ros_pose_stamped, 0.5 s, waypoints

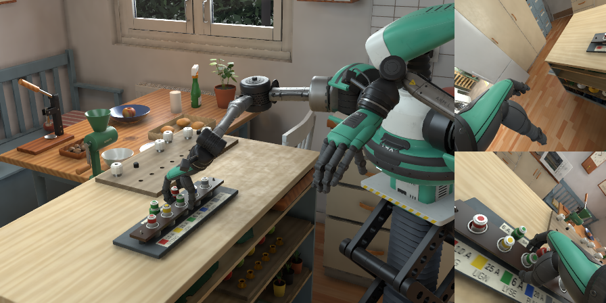R 557 -339 50, -3 -1 -100, 50 -87 -1, 48, tips 16 14 125, 24 78 125, 6 78 126, -11 43 56, -22 42 51. L 443 170 298, 0 0 -100, -100 0 0, 96, tips 15 12 123, 21 -106 124, 4 -106 125, -13 -107 122, -28 -104 102. Base. Camera 1123 884 747, -47 -80 -38, -86 52 -2
right_pose: {position: {x: 0.5571, y: -0.3387, z: 0.0498}, orientation: {x: 0.966, y: 0.259, z: -0.018, w: 0.002}}
right_gripper: {position: 0.0482}
right_thumb: {thumb_x: 0.0159, thumb_y: 0.0144, thumb_z: 0.1249}
right_index: {index_x: 0.0241, index_y: 0.0777, index_z: 0.1253}
right_middle: {middle_x: 0.0061, middle_y: 0.0775, middle_z: 0.1257}
right_ring: {ring_x: -0.0106, ring_y: 0.0430, ring_z: 0.0562}
right_little: {little_x: -0.0219, little_y: 0.0419, little_z: 0.0508}
left_pose: {position: {x: 0.4434, y: 0.1704, z: 0.2977}, orientation: {x: 0.707, y: -0.707, z: 0.000, w: 0.000}}
left_gripper: {position: 0.0960}
left_thumb: {thumb_x: 0.0151, thumb_y: 0.0120, thumb_z: 0.1231}
left_index: {index_x: 0.0211, index_y: -0.1057, index_z: 0.1242}
left_middle: {middle_x: 0.0040, middle_y: -0.1062, middle_z: 0.1253}
left_ring: {ring_x: -0.0125, ring_y: -0.1069, ring_z: 0.1215}
left_little: {little_x: -0.0281, little_y: -0.1044, little_z: 0.1022}
base: {forward: 0.0000, left: 0.0000, turn_left: 0.000}

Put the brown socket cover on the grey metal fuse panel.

right_pose: {position: {x: 0.5574, y: -0.3382, z: 0.0717}, orientation: {x: 0.966, y: 0.259, z: -0.018, w: 0.002}}
right_gripper: {position: 0.0618}
right_thumb: {thumb_x: 0.0154, thumb_y: 0.0066, thumb_z: 0.1248}
right_index: {index_x: 0.0240, index_y: 0.0859, index_z: 0.1253}
right_middle: {middle_x: 0.0061, middle_y: 0.0858, middle_z: 0.1257}
right_ring: {ring_x: -0.0106, ring_y: 0.0424, ring_z: 0.0582}
right_little: {little_x: -0.0218, little_y: 0.0409, little_z: 0.0518}
left_pose: {position: {x: 0.4432, y: 0.1707, z: 0.2978}, orientation: {x: 0.707, y: -0.707, z: 0.000, w: 0.000}}
base: {forward: 0.0000, left: -0.0001, turn_left: 0.000}
